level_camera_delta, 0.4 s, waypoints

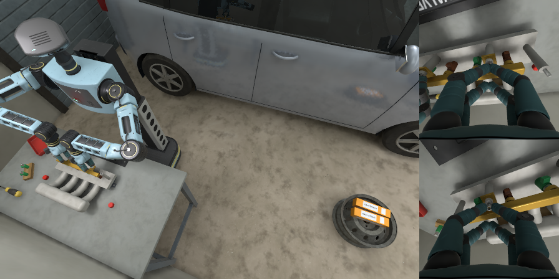R -860 992 438, -19 96 -22, 76 0 -65, 5, tips 18 -10 131, 19 11 131, -19 5 130, -19 -6 130. L -716 990 385, -16 96 -24, 83 0 -55, 0, tips 19 7 130, 19 -5 129, -19 -7 131, -19 4 131. Base. Camera 1950, -6 88 47, 100 6 0

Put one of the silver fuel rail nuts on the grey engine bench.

R500492500500499500495t500509496i500486494m500489494r500511494 L499493498499499499500t500493497i500510495m500513494r500487493 B500500500
